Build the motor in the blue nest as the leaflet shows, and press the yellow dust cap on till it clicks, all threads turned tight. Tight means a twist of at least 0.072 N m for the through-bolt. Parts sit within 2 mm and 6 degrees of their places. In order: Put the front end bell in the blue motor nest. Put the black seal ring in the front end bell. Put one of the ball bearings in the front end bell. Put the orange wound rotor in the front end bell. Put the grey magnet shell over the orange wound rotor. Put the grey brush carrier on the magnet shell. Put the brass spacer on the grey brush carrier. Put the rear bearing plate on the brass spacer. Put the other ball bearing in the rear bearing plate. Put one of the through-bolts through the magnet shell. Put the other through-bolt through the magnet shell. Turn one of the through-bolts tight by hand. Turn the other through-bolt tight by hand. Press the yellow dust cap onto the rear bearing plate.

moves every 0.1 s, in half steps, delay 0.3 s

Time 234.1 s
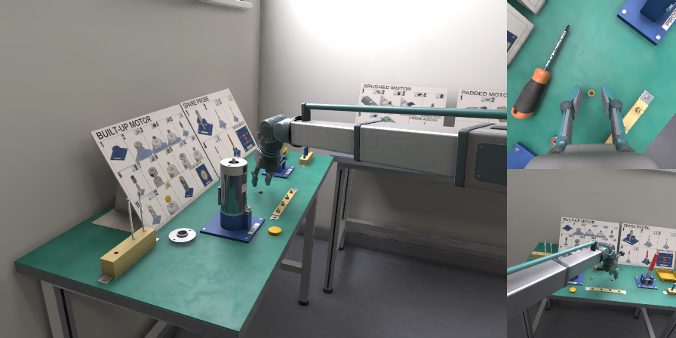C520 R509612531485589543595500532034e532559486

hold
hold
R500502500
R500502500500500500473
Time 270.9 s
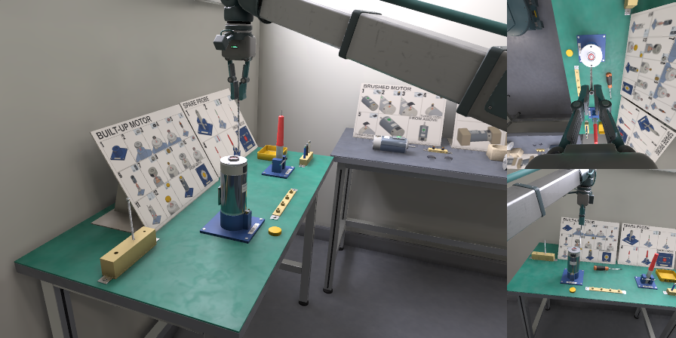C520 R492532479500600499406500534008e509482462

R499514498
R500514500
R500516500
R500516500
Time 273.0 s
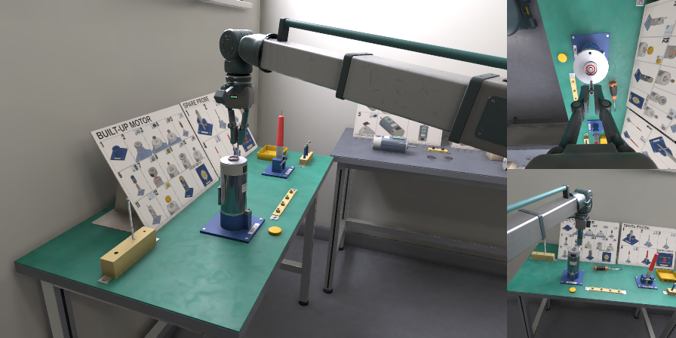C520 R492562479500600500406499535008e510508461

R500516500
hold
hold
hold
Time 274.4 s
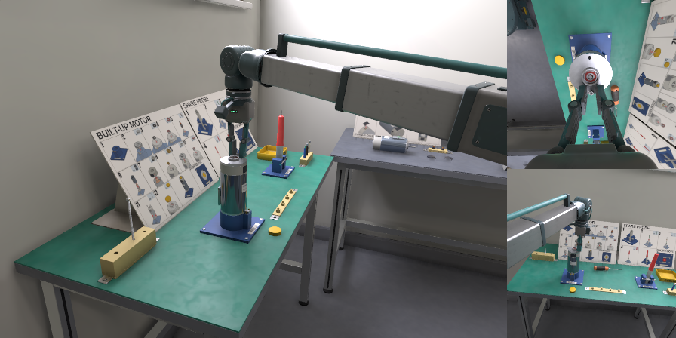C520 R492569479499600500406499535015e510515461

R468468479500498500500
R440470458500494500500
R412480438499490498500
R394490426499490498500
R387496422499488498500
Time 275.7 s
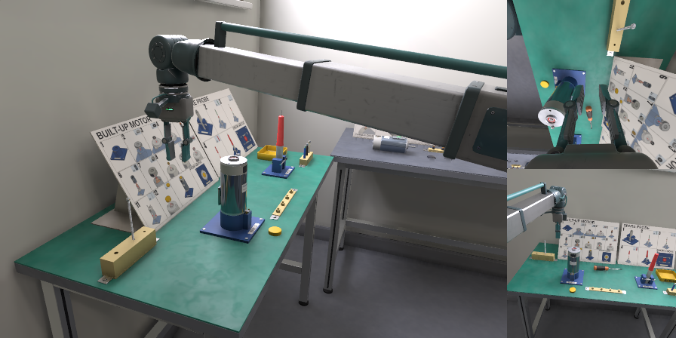C520 R453564451502600499403502522026e470510437

R429546450
R457562470498496501500
R482568486
R493554496
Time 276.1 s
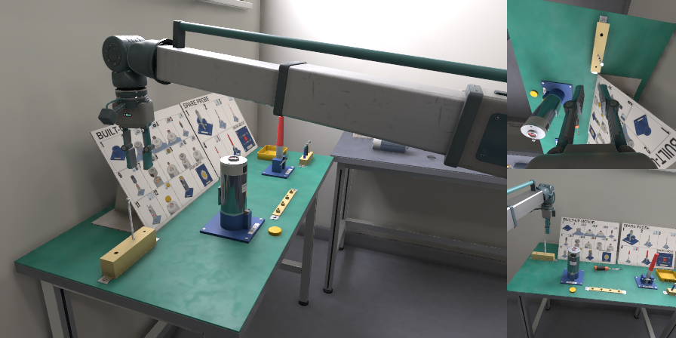C520 R437565440502600499401503517026e458511429

R498534499500500500500
hold
hold
hold
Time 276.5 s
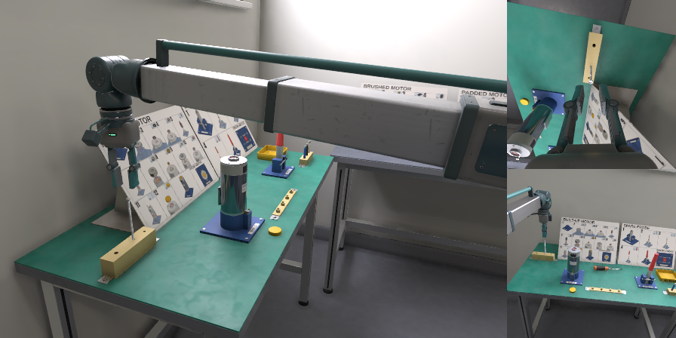C520 R431576437502600499401503515026e452521426

hold
R502508499
R502516499
R502524499
R502524499
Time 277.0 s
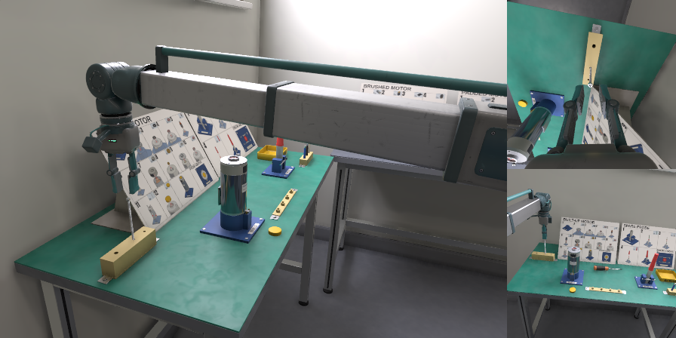C520 R431577437503600499401503515026e452522426

R502522499
R502518499
R500512500
hold
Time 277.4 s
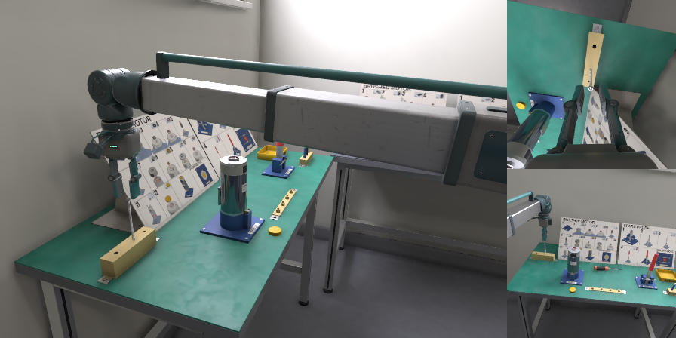C520 R432581437503600499401503515026e453524426

hold
R499502498500500500474
hold
R500500500
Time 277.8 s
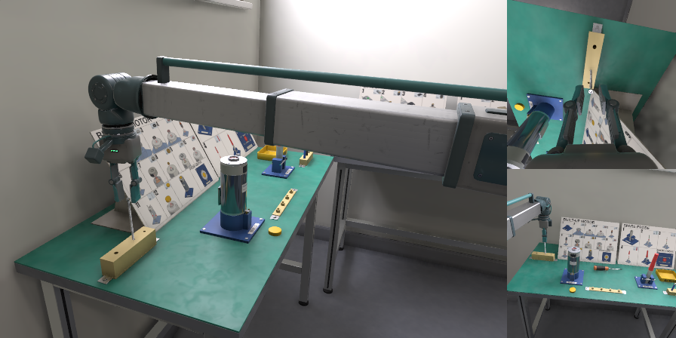C520 R432583437503600499401503515026e453526426

hold
hold
hold
hold
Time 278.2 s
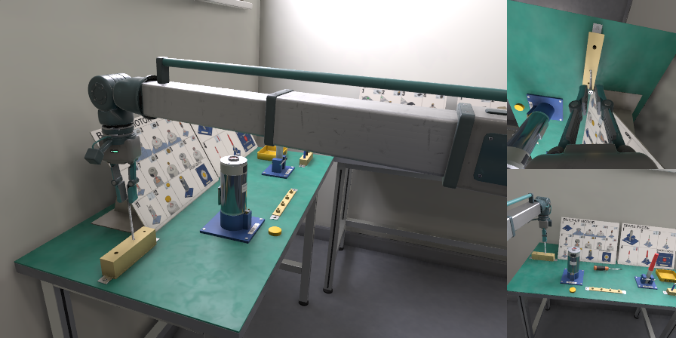C520 R432583436503600499401503515009e453527426

hold
R500480500
R500458500
R498434501
R502422501
R524416514500502500500
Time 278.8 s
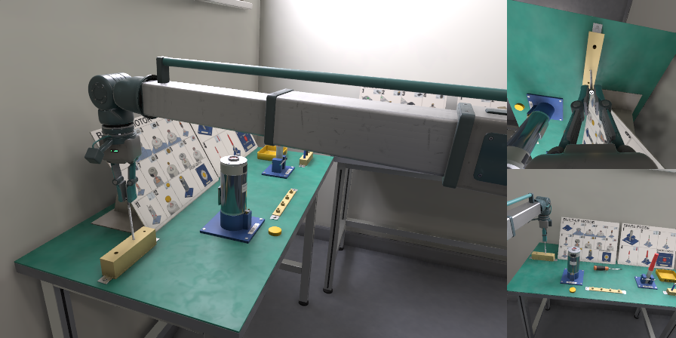C520 R432582437503600499401503515008e453526426

R555418527500506500500
R581420543501508502500
R598422551501510502500
R605424555501512502500
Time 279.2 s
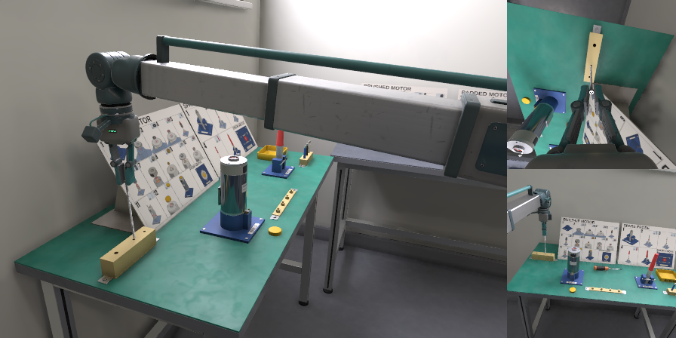C520 R432571437503600499401503516008e453516426

R607424555500512500500
R610424556500512500500
R610424556502512499500
R610424556502512499500
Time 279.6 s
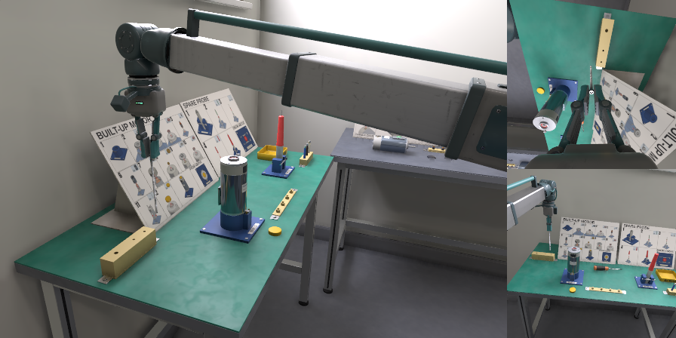C520 R449556446501600499402501522008e472501435

R607426555502512499500
R607426555501512502500
R602432552501512502500
R588448545
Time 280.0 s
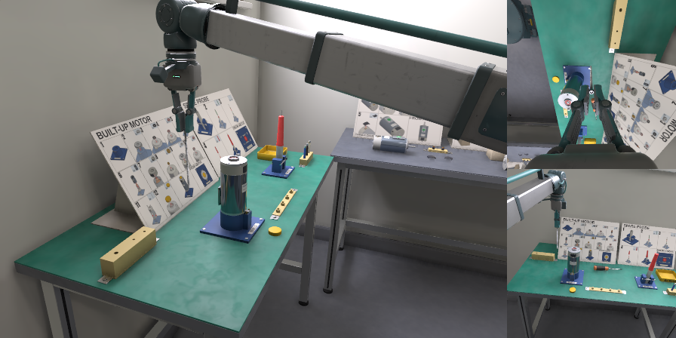C520 R467543455501600500404501528008e489490442

R567468534502506499500
R538484521
R519494510
hold
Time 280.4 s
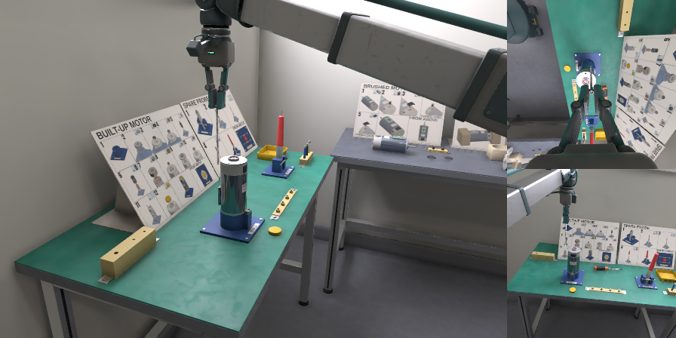C520 R482533463500600500406500534008e501483448

hold
hold
hold
hold
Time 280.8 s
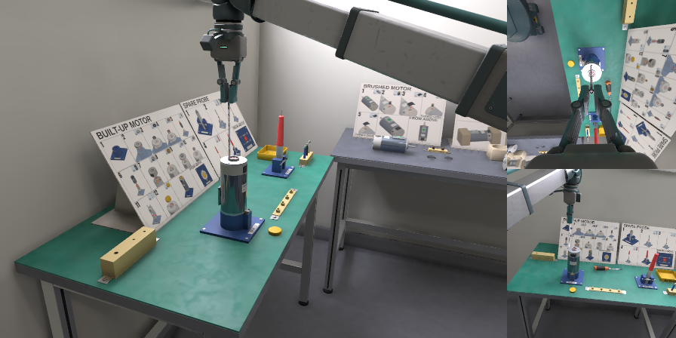C520 R487532465500600500406500535008e505482449

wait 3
R500508500
R501514502501500502500
R499518502
R499518502
R500516500
R500514500
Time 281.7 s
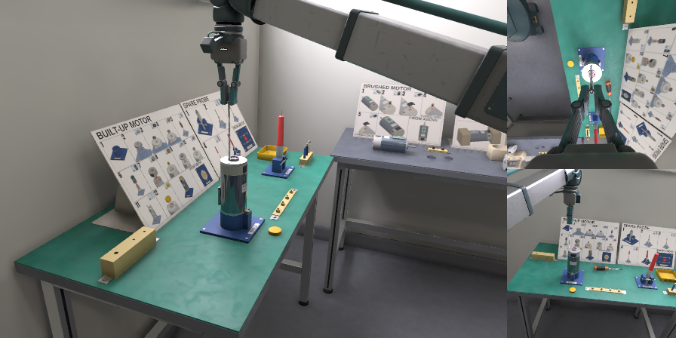C520 R487533465500600501406499535008e505483449

R500514500
R500514500
R500512500
hold
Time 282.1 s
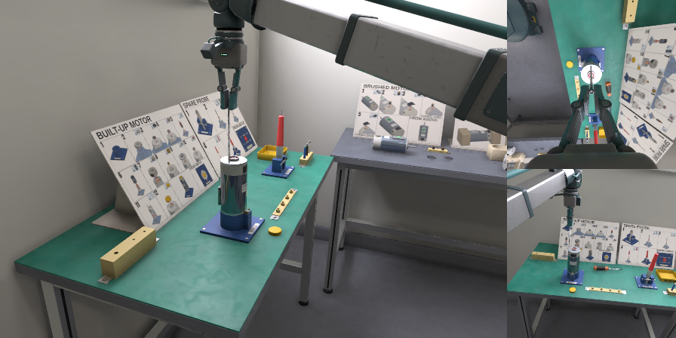C520 R487536466499600501406499535008e506485449

hold
hold
R500514500
R500528500
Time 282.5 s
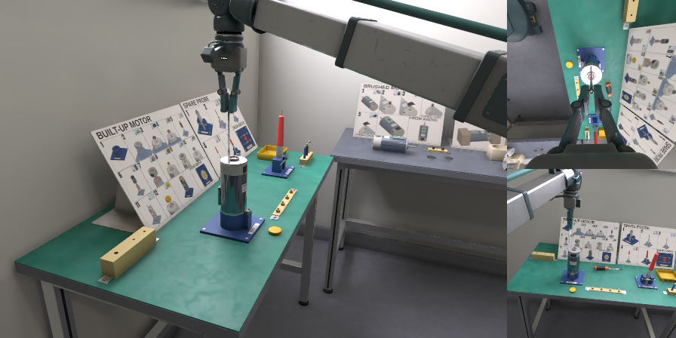C520 R487537466499600501406499535008e506487449

R500548500
R500562500
R500576500
R499586498
R500592500
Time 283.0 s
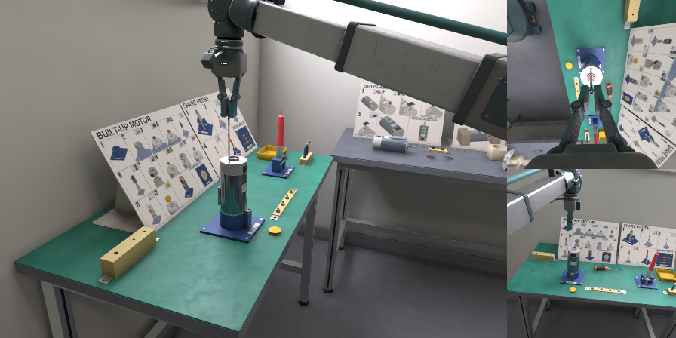C520 R487541466499600501406499535008e506490449

R499590498
R500578500
R500564500
R500544500
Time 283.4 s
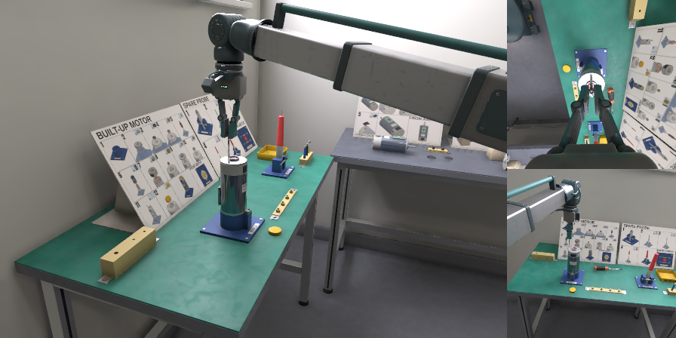C520 R487555465499600501406499535008e506502449

R502530499
R500520500
R500516500
hold
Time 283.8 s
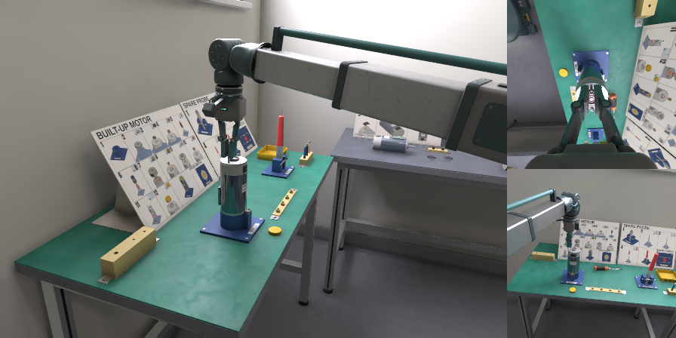C520 R487567465499600501406499535008e506513449

hold
hold
hold
R500502500500500500510
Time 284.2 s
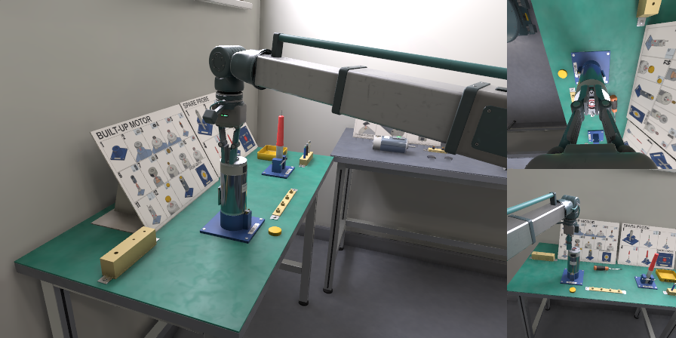C520 R487569465499600501406499535008e506515449

R500502500500500500507
hold
hold
R499500498500494500500
R501500498500484500500
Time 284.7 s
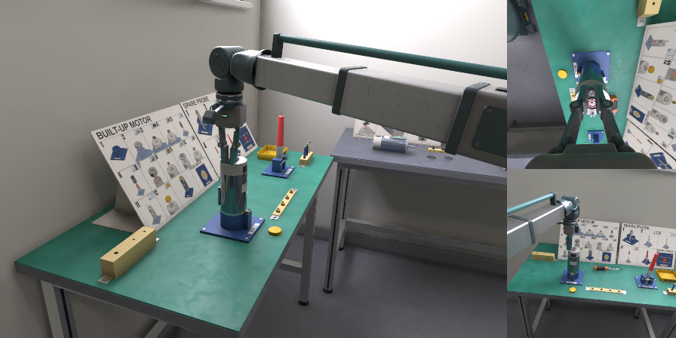C520 R487569465499600501406499535014e506515449

R501500498500472500500
R501500498500462500500
R501500498500456500500
R501500498500452500500
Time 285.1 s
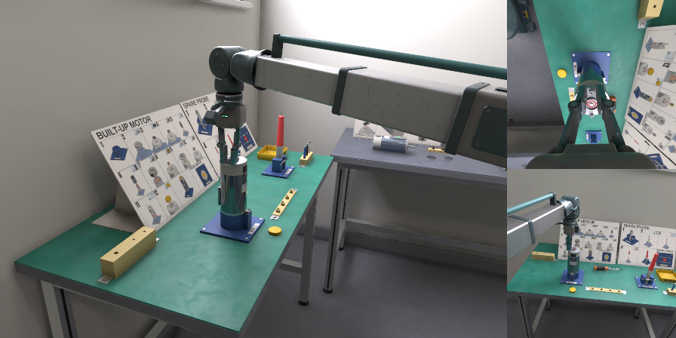C520 R487569465499600501405499530015e506515449

R503500495500452500500
R503500495499452498500
R503500495499452498500
R501500498499452498500
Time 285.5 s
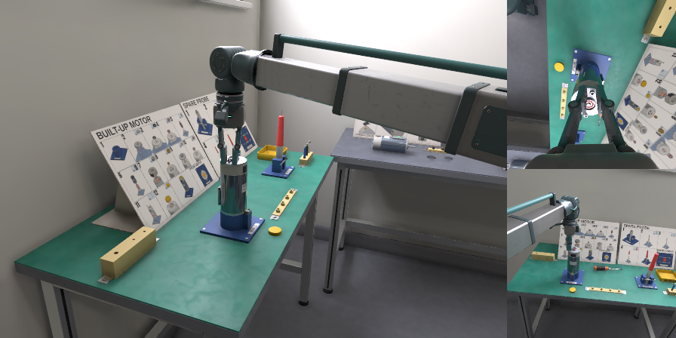C520 R487569465499600501400499506015e506515448

R501500498500452500500
R501498498500452500500
R501498496500454500500
R501500496500458500500
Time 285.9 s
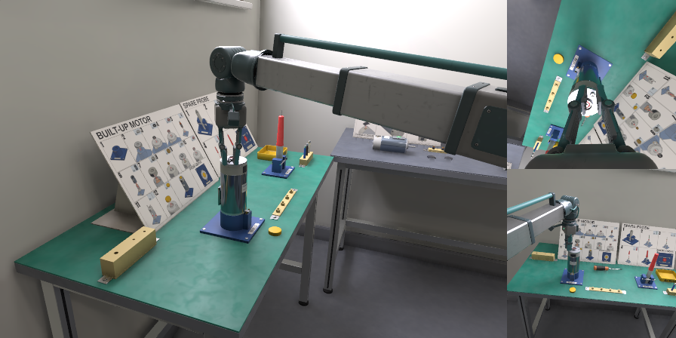C520 R488569464500600500403500475015e507515448

R501502498500468500500
R502504499
R500504500
R500504500
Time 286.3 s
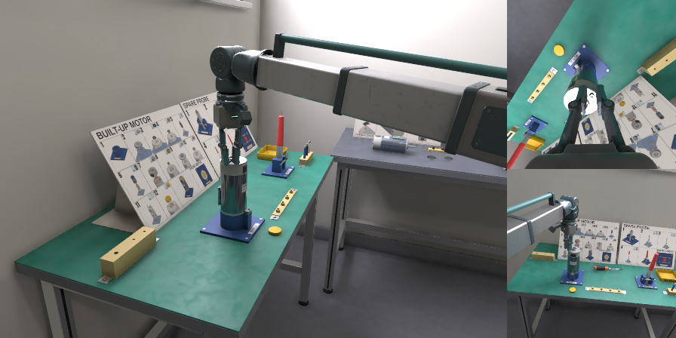C520 R488569464500600500412500452015e507515447

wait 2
R500504500500500500493
R500504500500510500500
R496502499500550500500
R491502498500596500500
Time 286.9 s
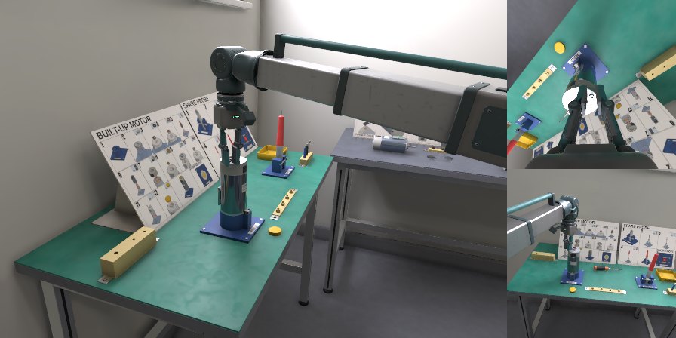C520 R488569463500600500414500449015e507515447

R489500499500632500500
R488500501500650500500
R486500504500656500497
R487500505500656500500
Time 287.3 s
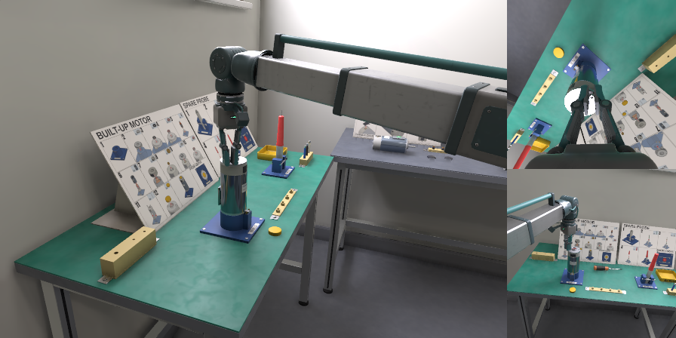C520 R487569463500600500402500479009e506515447

R489500507500656500507
R492500508500640500510
R497500503500558500504
R501500498500464500500
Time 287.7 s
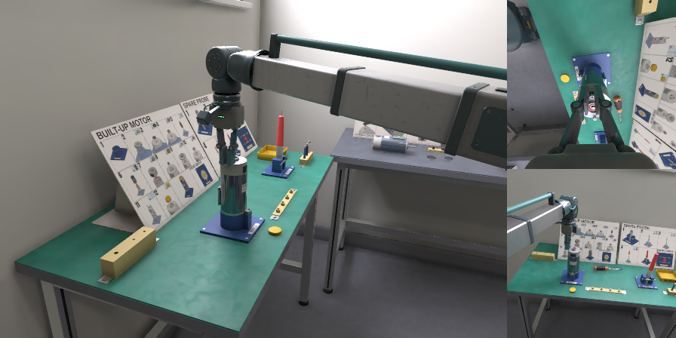C520 R486569464500600500415500552008e504515447

R507500494500390500500
R509500494500358500500
R511500493500346500500
R512500497498344501500
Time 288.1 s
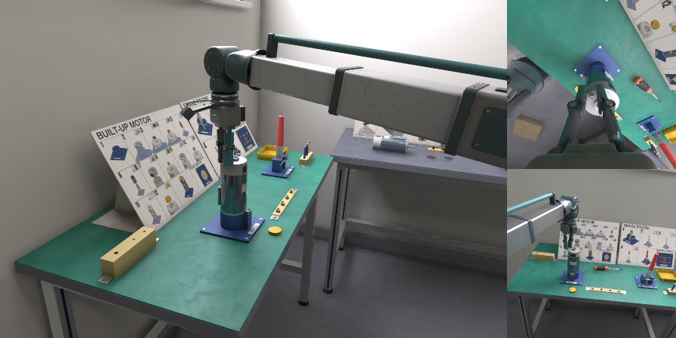C520 R485569464500600500446501584015e504515448

R512500499498344501500
R513500503498352501496
R509500502500394500500
R504500501500448500500
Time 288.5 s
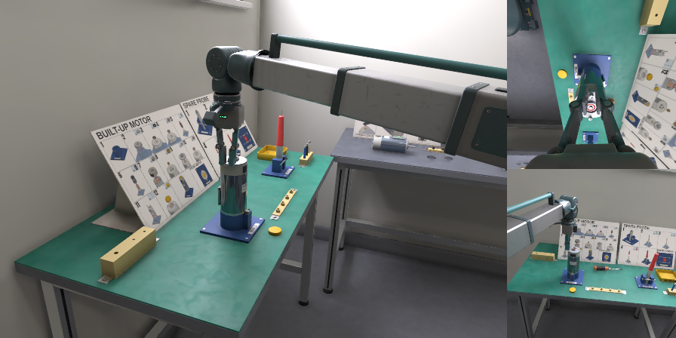C520 R487569463500600500400500505012e506515447

R498500499500526500500
R493500498500590500500
R489500499500632500497
R487500499500648500500
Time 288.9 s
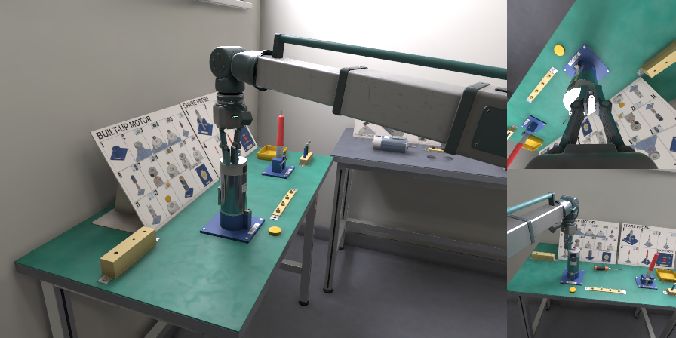C520 R488569464500600500412500453009e507515447

R488500503500654500500
R489500505500656500500
R489500507500656500500
R492500508502640499504
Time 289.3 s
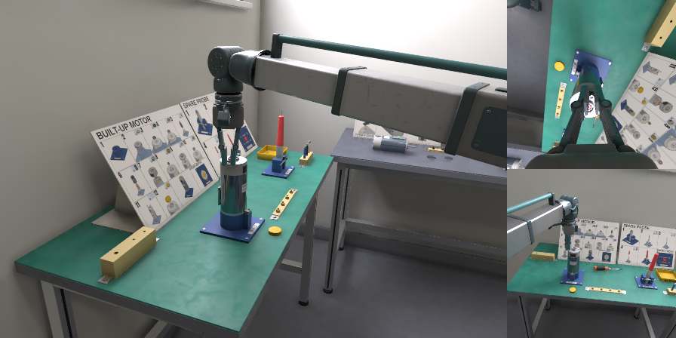C520 R487569463500600500401500511008e505515447

R495500503500558500500
R499500498500464500500
R507500494500390500500
R511500493500358500500
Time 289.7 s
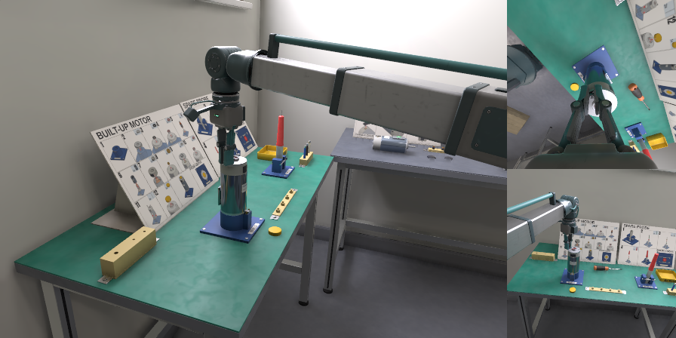C520 R485569464500600499444501583009e504515448

R511500493500346500500
R512500497500344500500
R512500499500344500500
R513500501500352500496
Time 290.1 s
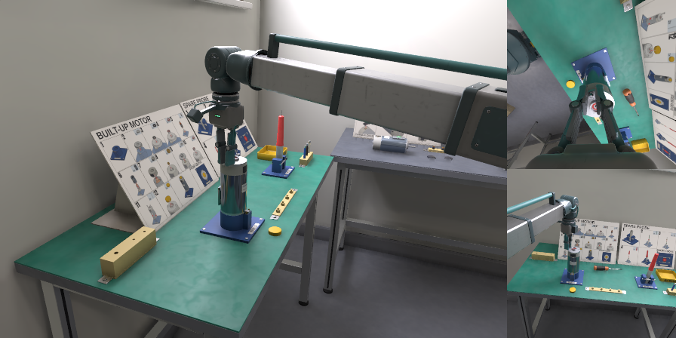C520 R485569464500600500418500557012e504515448

R509500502500394500500
R504500501500450500500
R498500499500526500500
R493500498500588500500
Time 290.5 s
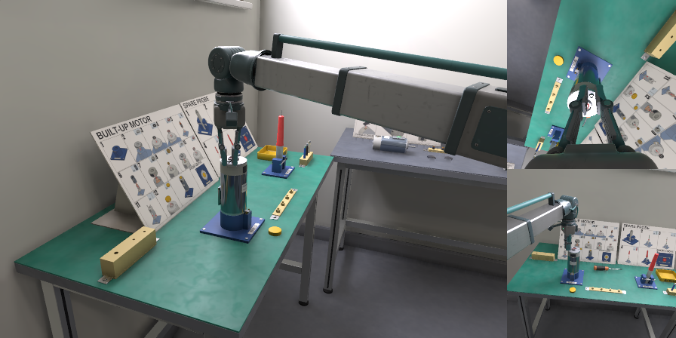C520 R488569463500600500406500465010e507515447

R489500499500630500497
R488500501500648500500
R488500503500654500500
R487500505500656500500
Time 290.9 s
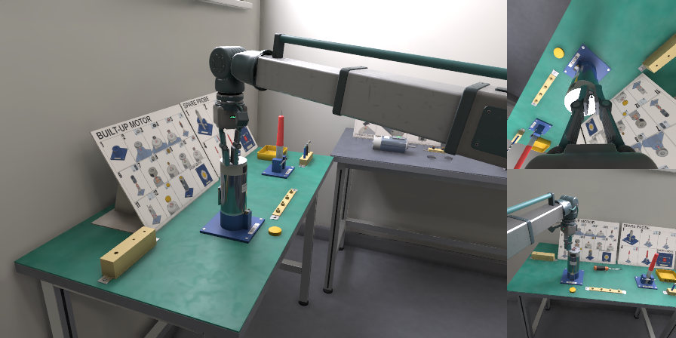C520 R487569463500600500405500470009e506515447

R489500507500658500500
R492500508500642500504
R497500503500558500500
R501500498501462502500
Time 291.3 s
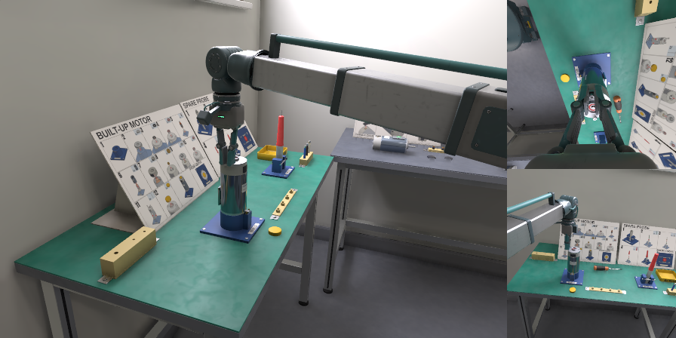C520 R485569464501600500421501561008e504515448

R505500495501390502500
R509500494500358500500
R511500495500348500500
R511500495500344500500
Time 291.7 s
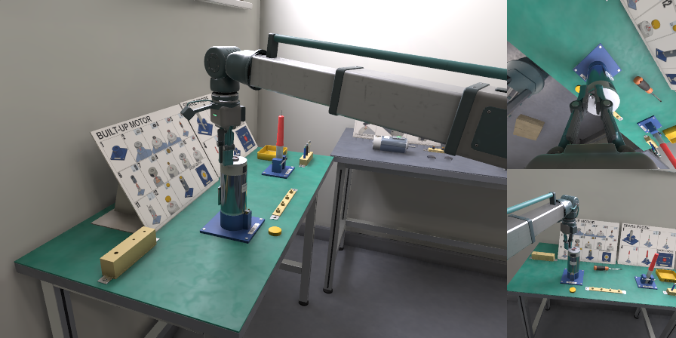C520 R485569464500600499446501584012e504515448

R512500499500342500500
R513500501500350500496
R509500502500394500500
R504500501500450500500
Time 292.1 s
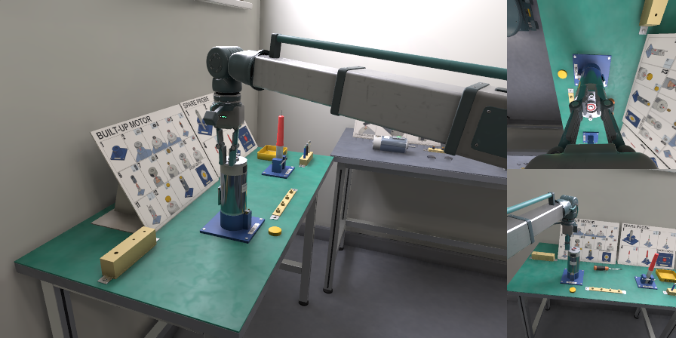C520 R486569463500600500401500517012e505515447

R498500499500526500500
R493500498500590500500
R489500499500630500497
R488500501500648500500
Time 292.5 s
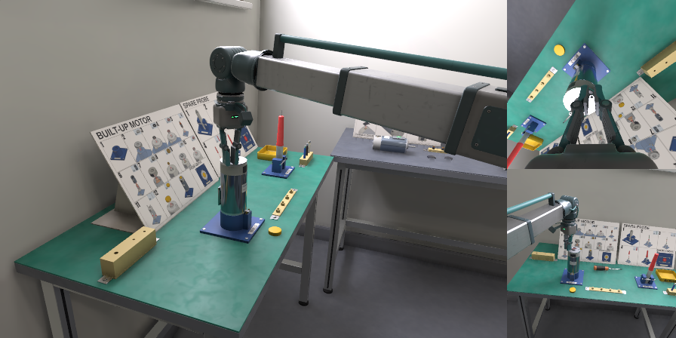C520 R488569463500600500412500453009e507515447

R486500504500654500500
R487500505500656500500
R489500507500658500500
R492500508500650500500
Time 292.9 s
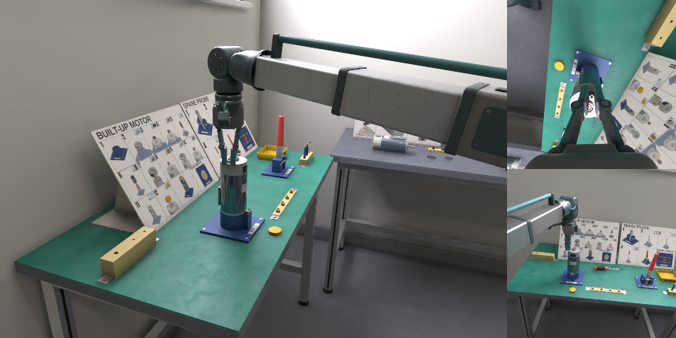C520 R487569463500600500401500510008e505515447

R494500508500608500500
hold
hold
hold
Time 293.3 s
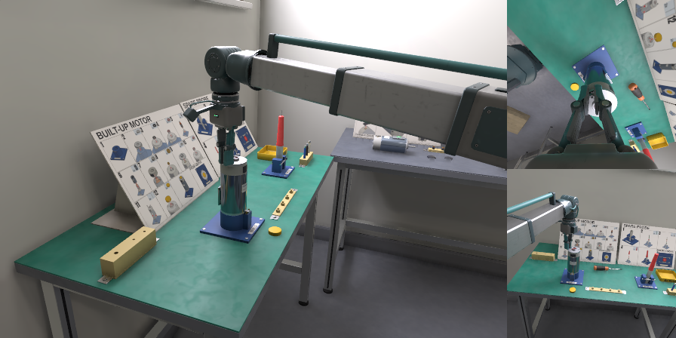C520 R485569464500600499453501588008e504515449

R498500501500502500500
hold
hold
hold
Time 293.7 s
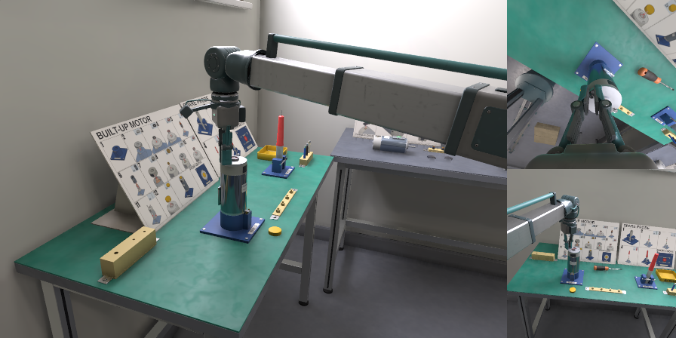C520 R485569465500600499468501595008e503515449

R501500496501450502504
R502500493501400502500
R506500492500360500500
R509500494500348500500
